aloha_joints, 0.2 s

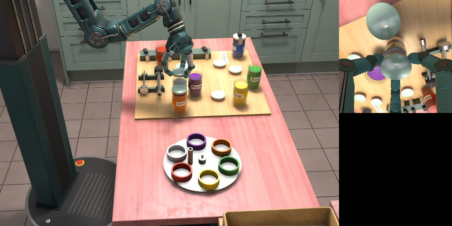R joints -10 15 106 -27 -90 -143, 498 22 140, 0 0 -100, -82 57 0, 49, tips 0 -32 152, 29 17 152, -29 17 152. Torso joints 812. Base. Camera 757 -1255 962, -18 77 -61, 98 22 -2
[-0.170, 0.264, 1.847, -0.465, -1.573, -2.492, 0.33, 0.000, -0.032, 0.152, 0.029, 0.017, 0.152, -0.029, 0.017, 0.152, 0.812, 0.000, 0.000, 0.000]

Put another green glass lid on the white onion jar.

[-0.168, 0.262, 1.846, -0.467, -1.569, -2.490, 0.23, 0.000, -0.019, 0.148, 0.013, 0.008, 0.147, -0.014, 0.008, 0.147, 0.812, 0.000, 0.000, 0.000]
